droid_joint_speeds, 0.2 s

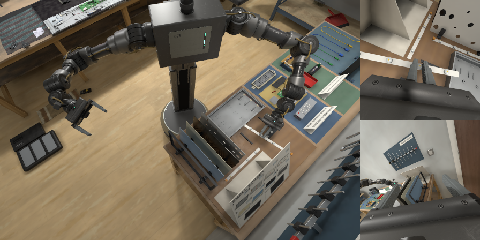R joints -25 70 45 103 -39 41 -98, 475 -496 425, 67 74 -7, 71 -67 -23, 110. L joints 74 62 -105 91 -18 9 -111, 588 349 106, 47 -54 -70, -76 -65 -1, 13. Torso joints 855. Base. Camera 881 -182 1121, -44 6 -90, 20 98 -3

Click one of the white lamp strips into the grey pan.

[-0.01, -0.01, 0.03, 0.02, -0.02, -0.01, 0.00, 0.00, -0.03, 0.33, 0.11, 0.99, 0.03, -1.06, 0.52, 0.91, 0.000, 0.000, 0.000, 0.00]
